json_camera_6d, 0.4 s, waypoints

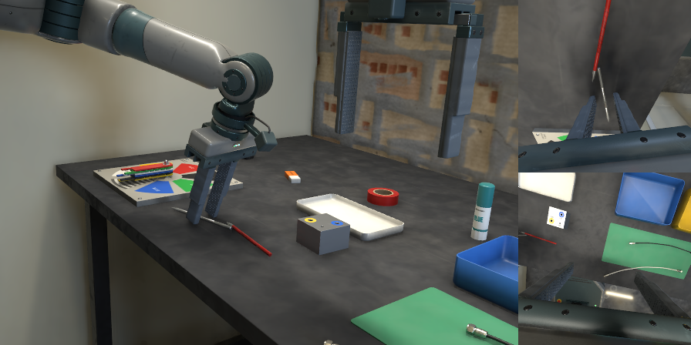R 149 -44 593, -4 96 27, 65 23 -73, 128. L -99 69 940, -30 83 47, -63 19 -75, 36. Camera 343, 4 -96 -27
{"right": {"position": [0.149, -0.044, 0.593], "rotation": [0.761, -0.149, 0.632, 0.648, 0.231, -0.726], "gripper": 0.128}, "left": {"position": [-0.099, 0.069, 0.940], "rotation": [0.717, 0.519, -0.465, -0.629, 0.194, -0.752], "gripper": 0.036}}

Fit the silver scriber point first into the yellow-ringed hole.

{"right": {"position": [0.149, -0.044, 0.592], "rotation": [0.761, -0.150, 0.631, 0.648, 0.230, -0.726], "gripper": 0.128}, "left": {"position": [-0.099, 0.065, 0.939], "rotation": [0.721, 0.505, -0.474, -0.629, 0.192, -0.753], "gripper": 0.000}}
